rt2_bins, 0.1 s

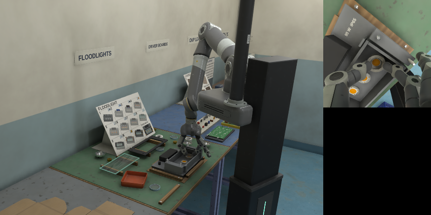R 328 20 64, -2 -2 -100, -55 -84 3, 23, tips 0 -24 175, 30 96 176, 0 23 178, -30 101 174. Base. Camera -852 1114 830, 76 -57 -31, -59 -81 4

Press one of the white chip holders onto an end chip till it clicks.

0 128 129 126 128 128 128 241 128 128 128 128 128 128 128 128 128 128 128 128 128 128 128
